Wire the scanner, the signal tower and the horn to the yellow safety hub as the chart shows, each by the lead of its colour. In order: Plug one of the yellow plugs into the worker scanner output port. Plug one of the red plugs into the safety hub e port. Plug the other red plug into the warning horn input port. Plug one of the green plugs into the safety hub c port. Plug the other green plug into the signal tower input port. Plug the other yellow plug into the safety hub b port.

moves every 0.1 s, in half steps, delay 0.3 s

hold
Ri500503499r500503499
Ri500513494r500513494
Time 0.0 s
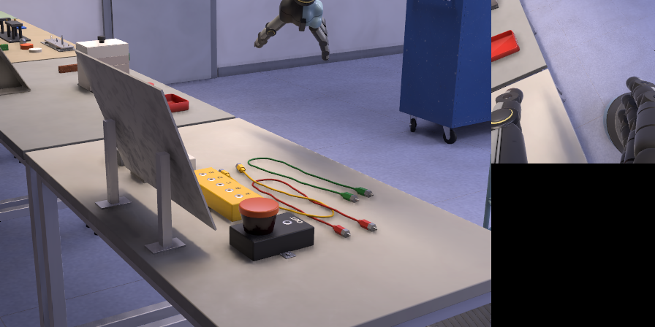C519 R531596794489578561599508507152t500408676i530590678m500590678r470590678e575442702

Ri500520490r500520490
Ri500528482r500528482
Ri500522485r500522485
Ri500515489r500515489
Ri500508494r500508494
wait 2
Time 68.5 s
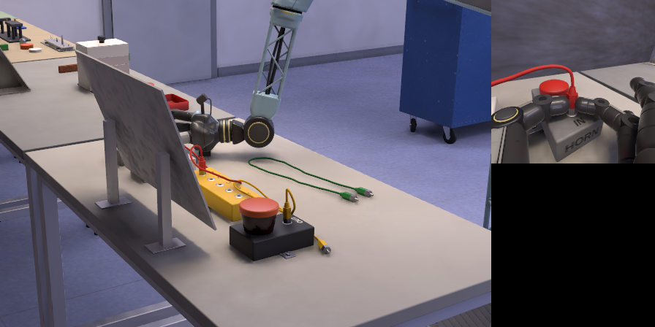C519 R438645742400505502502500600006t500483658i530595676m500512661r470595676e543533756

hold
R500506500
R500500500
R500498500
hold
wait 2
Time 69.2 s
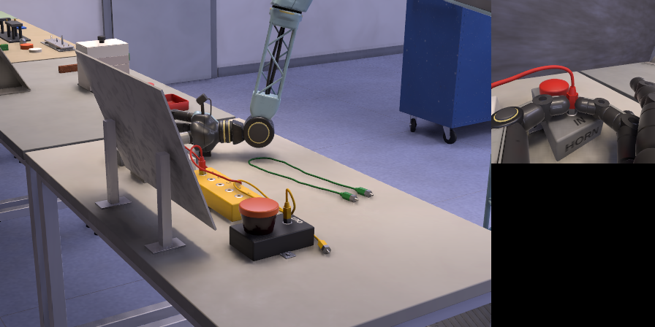C519 R438645742400505502502500600006t500483658i530595676m500512661r470595676e543532756

Rt500513491m500478485
R498502499t500505498m500492496
Rt500499500m500500501
Rm500501500
Rt500499500
Rt500498500m500501500
Rt500496500i500502499m500504500r500502499
Rt500492500i500511495m500509500r500511494
Rt500488501i500516491m500513499r500520489
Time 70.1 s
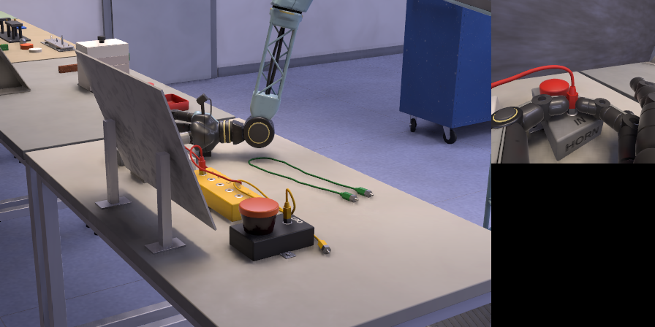C519 R438645741400505502502500600008t500482658i530595676m500514661r470595676e543532756

Rt500493500i500517490m500509500r500520488
R502500501t500497500i500516489m500504500r500515490
R504498501t500501499i500512492r500512491
R523494501i500509493
R542486498t500501500i500507495r500506495
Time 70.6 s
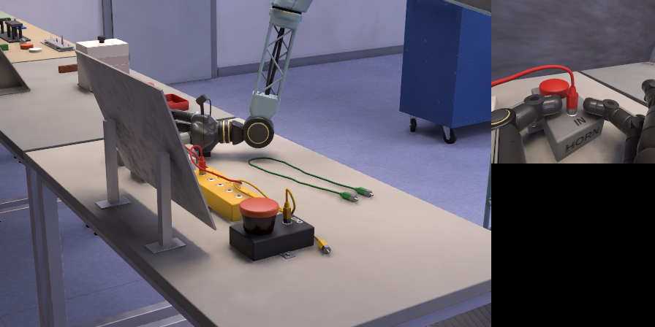C519 R438646741400505502502500600030t500472658i530611667m500525660r470614665e543533756

R558476495498504493500
R564464488496508484500
R582456477495512475500i500501499
R596450466495516469500e509376484
R606452453492520464500e517372480
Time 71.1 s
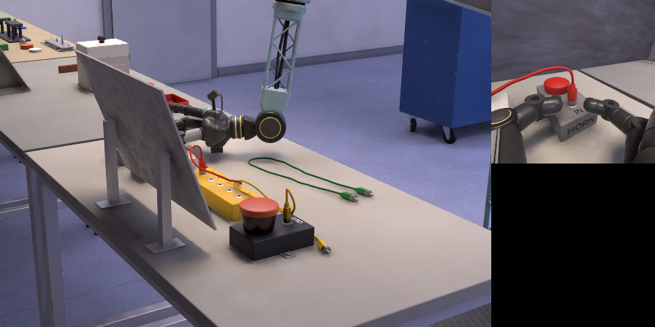C519 R447642741400509503503501600029t500473658i530624657m500525660r470624657e542527756

R609456443491522462500e522382477
R608462439490524457500e526390483
R605466436488526457500
R605474429486526456500
R602480424487526454500
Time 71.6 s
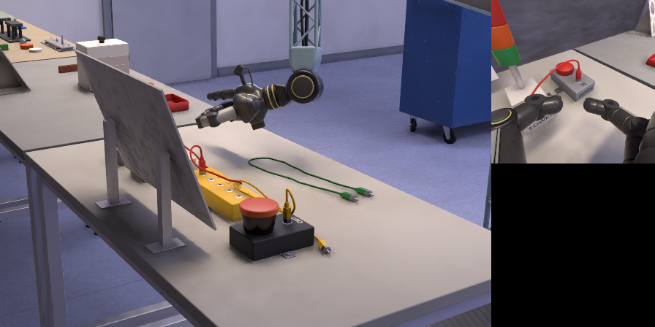C519 R473631730409537516519504598028t500473658i530625657m500525660r470625657e545497753

R601486422485526454500
R600490419482528455500
R600496419482528455500
R596500416482526455500e500492508
R595506416480526456500e492510514
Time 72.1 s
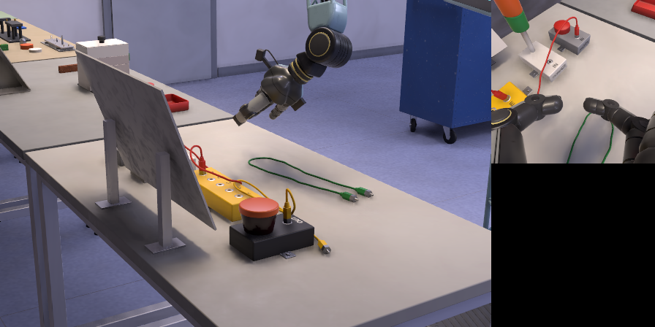C519 R500627712434570527542505591028t500473658i530625657m500525660r470625657e551477749

R594514418479526458500e487524515
R592522417479524460500e484538512
R592530417481522461500e480550511
R587538420480522463500e477564508
R586550422479522466500
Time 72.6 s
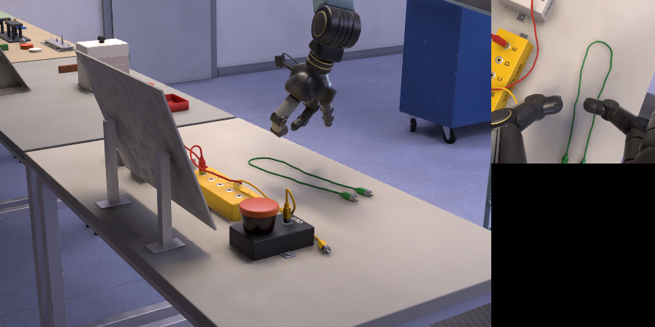C519 R526628691470592524563500578028t500473658i530625657m500525660r470625657e552476750

R583564427482518471500
R576574435484514476500
R559570449487510481500
R539558468491506489500
R520534483
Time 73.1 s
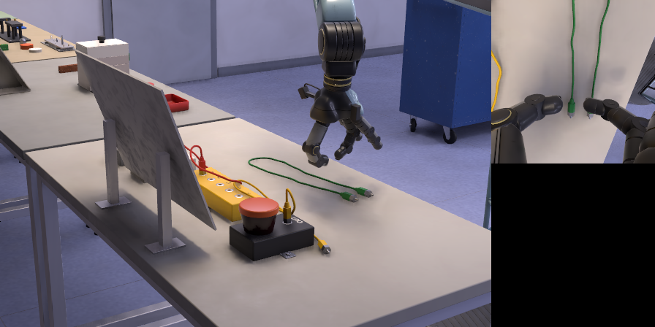C519 R549641671501599512575491566028t500473658i530625657m500525660r470625657e547492749

R508514494
hold
hold
R501510496498498499500
R502522492500496500500
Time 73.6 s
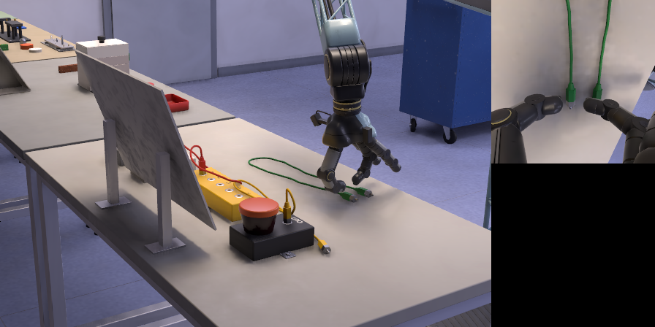C519 R556651665508599507577490563028t500473658i530625657m500525660r470625657e545504746

R502532494500496500500
R499534496
R498530499
R499522502
hold
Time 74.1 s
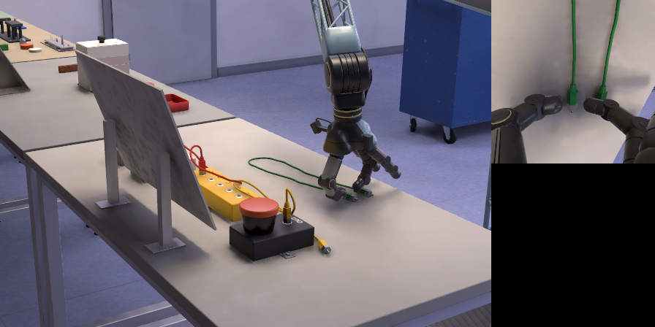C519 R557656664508599507575490565028t500473658i530625657m500525660r470625657e545508744

R503514503
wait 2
R501506504t500502501m500497500
R501498504t500503501m500496500
R501498504t500504501
Rt500504501m500496501
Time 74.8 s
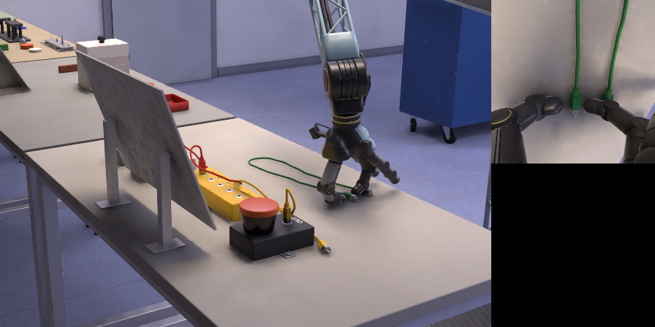C519 R556658663508599507575489565027t500474657i530625657m500525660r470625657e545510743

Rm500496500
R499500502t500503500m500496500
Rt500503500m500495500
Rt500504499m500496500
R500500500t500504500m500496501
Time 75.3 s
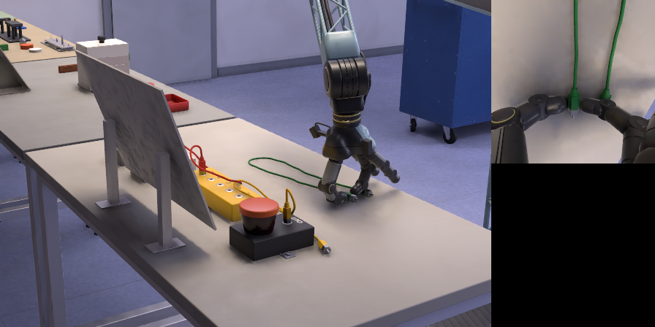C519 R556657664508599507575490565018t500478658i530625657m500520660r470625657e545510744

Rt500504500m500496501
Rt500499500m500500501
Rt500501498i500497502m500496497r500498502
R500494500i500495504r500496504
R500486500t500504498i500495504m500494497r500495505
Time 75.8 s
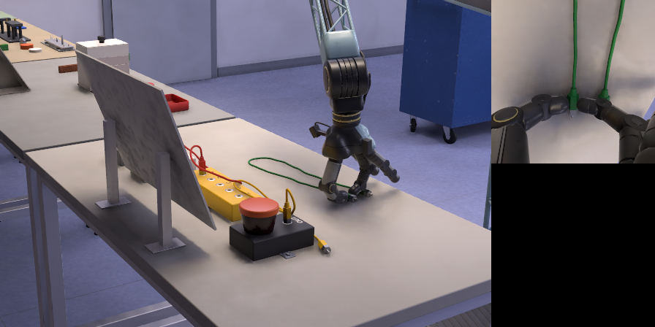C519 R556657664508599507575490565009t500482658i530625657m500515660r470625657e545509744

R500470500i500496503
R501460502i500496503m500494498r500498501
R500470500t500504498i500496503m500493497r500499500
Ri500497503r500499501
R500500500t500505498i500497503m500492496r500495503
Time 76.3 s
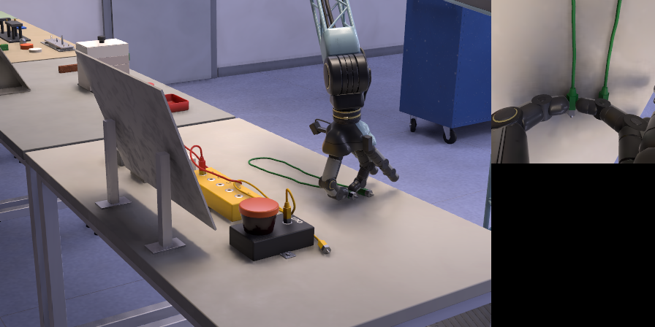C519 R556654664508599507575490565008t500482657i530620661m500514660r470620661e545507744

Ri500497503m500491495r500494504
Rt500506497i500497502m500490495r500496503
Rt500507497m500489494r500497502
R494488498505496506500
R485466495512492516500t500508496i500498501m500488493r500497502
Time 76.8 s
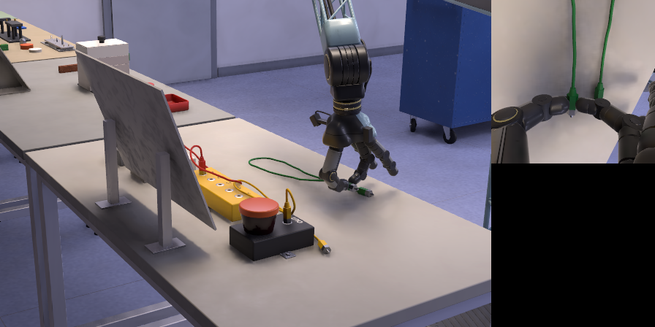C519 R556651664508599507575490565007t500483658i530615665m500513660r470615665e545504745

R474446490518486529500i500497502m500487493r500498502
R462438486526480539500t500508496i500497502m500486492r500498502
R450440485528478546500
R445446481529478549500t500509495i500498502m500484491r500498501
R441454482529478550500e558476398
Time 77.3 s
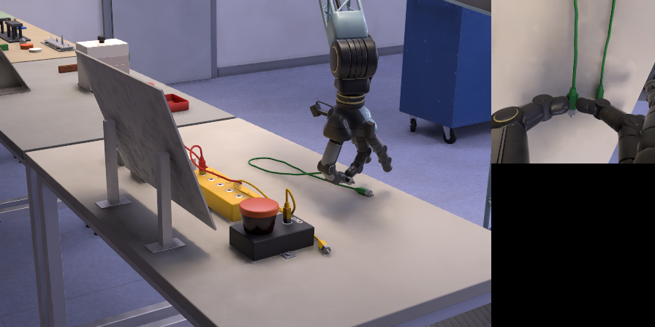C519 R553645663497599514572493569007t500483658i530612667m500513660r470612667e549497738

R439462481529476550500t500510495i500497502m500483490r500499501
R437470481528476552500t500511494i500499500m500482489r500497502
R434474478528476552500
R432478477526478554500i500498501m500481488r500499500
R427484480526478554500t500512493i500497502m500480487r500499500
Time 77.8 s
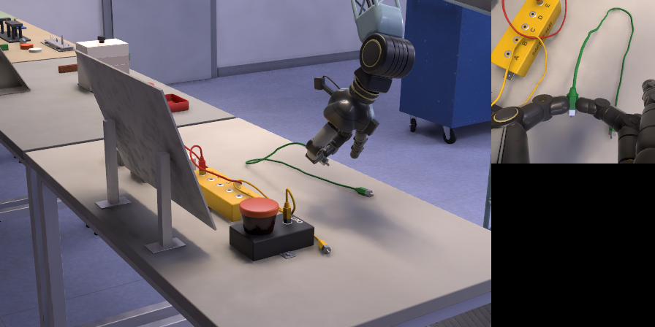C519 R538632660454583531558501581007t500483658i530609669m500513660r470609669e562487714

R424492483525476554500i500496502m500479487r500498501
R420500482523476555500t500513493i500496502m500479486r500496502
R413510484521478554500
R403522487520480552500t500514492i500498501m500477485r500497502
R410530494516482543500
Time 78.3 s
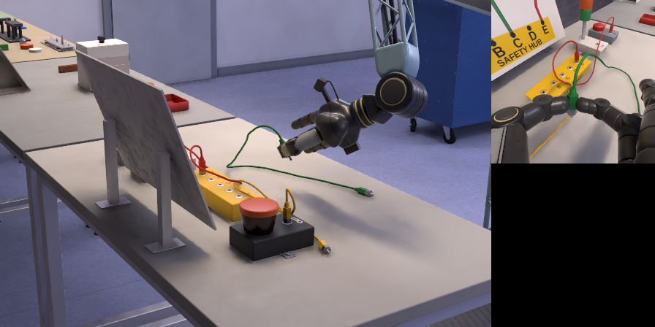C519 R518627655418547533539503592007t500483658i530605671m500513660r470606670e575496693

R432534502510488528500i500498501m500476483r500497501
R458524506506492516500t500515491i500497502m500475483r500497501
R482512505
Ri500497502m500474482r500498501
hold
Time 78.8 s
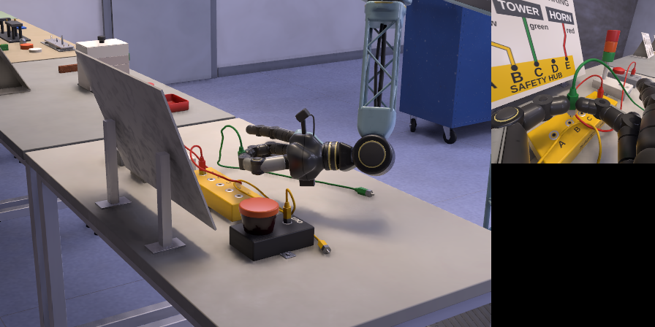C519 R496631652403508524524500597007t500483658i530602672m500513660r470602673e581521684

Rt500516490i500497501m500473480r500497502
R494502506
R482504518t500517489i500497501m500472479r500497501
R470506529
R461510538
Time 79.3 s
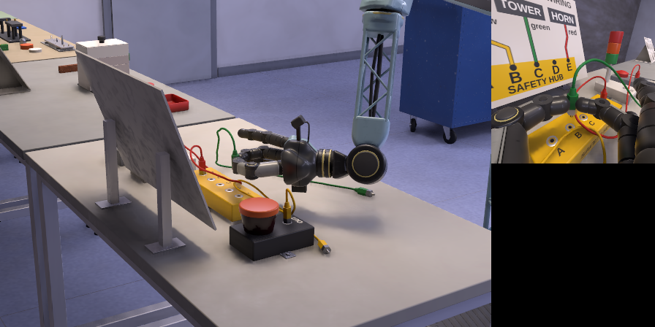C519 R494633653403505522522500598007t500483658i530598675m500513660r470599674e581525684

R461512538
R468514530i500499501r500499501
R482510518
hold
hold
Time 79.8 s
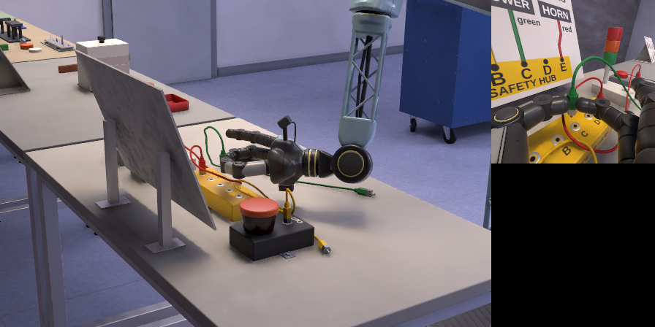C519 R486635660403505522522500597006t500483658i530596676m500513660r470595675e577527688

R500500500
hold
hold
R502520499
R505536497
R506538500
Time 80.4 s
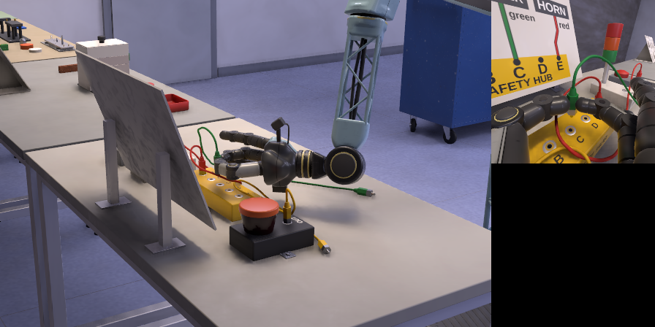C519 R484637662403505522522500598006t500483658i530595676m500513660r470595676e576528689

R502520499t500518488m500471480
R502512501
R500512500
hold
hold
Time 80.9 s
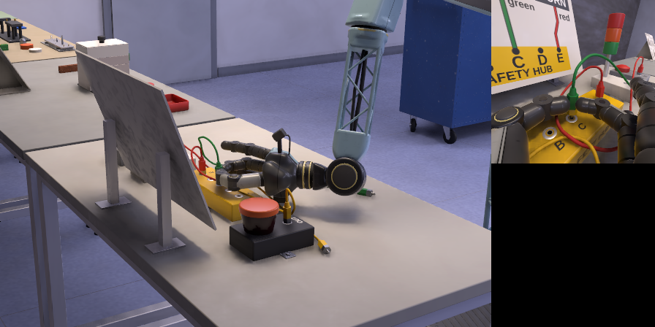C519 R485643662403505522522500597006t500484658i530595676m500513660r470594676e577534689

hold
R500510500
R500516500
R500520500
R499522502
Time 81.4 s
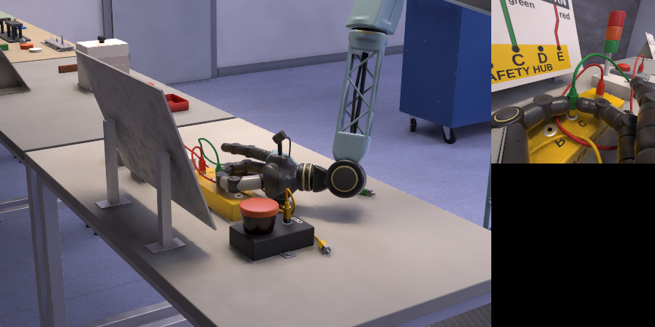C519 R485644662403505522522500597006t500484658i530595676m500513661r470594676e577535689

hold
R499514502
hold
hold
R500506500
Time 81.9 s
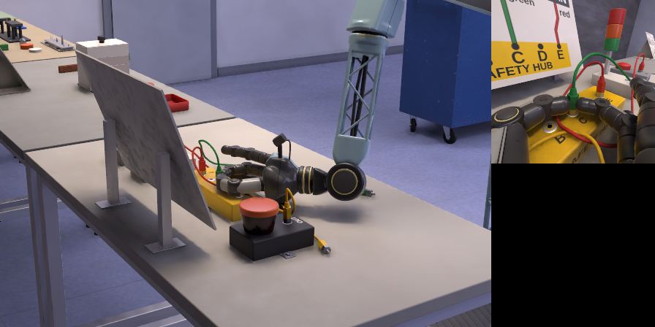C519 R485645662403504522522500598006t500484658i530595676m500513661r470594676e577537689

R499500502
R499498502
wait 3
R498500501t500518489
Rt500512492i500508496m500480486r500508496
R500502500t500499497i500517491m500497495r500517491
Rt500490501i500527482m500510499r500527483
Rt500488502m500512500r500522485
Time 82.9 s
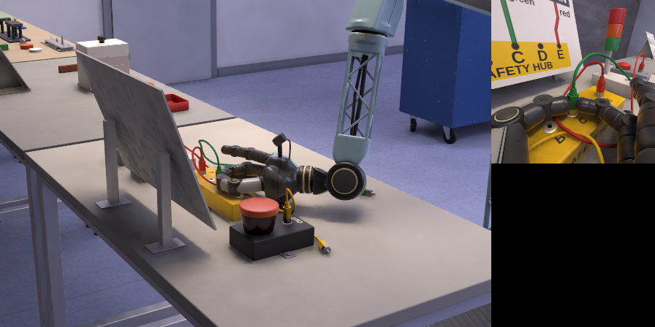C519 R485645662403505522522500598006t500484658i530595676m500513661r470594676e577537689

Rt500488502i500512490m500513501r500514489
R500500500t500491500i500507494m500506501r500507494
R502496501m500501500r500503497
R516482496
R533466493499500498500
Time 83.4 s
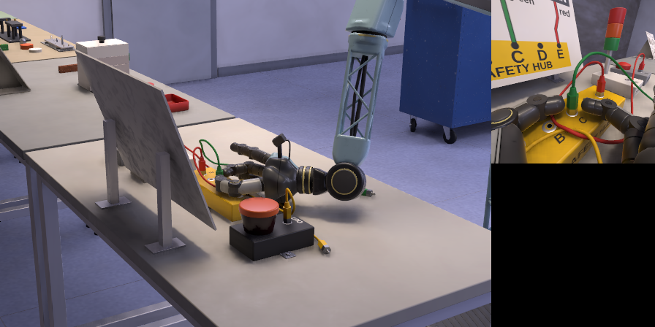C519 R485645662403505522522500597026t500474659i530621660m500523660r470622660e577537689

R550456501498502491500t500500501
R559456512499506483500t500503500
R571454520495510474500t500504500
R582450521494512465500e475376534
R590448521492514456500
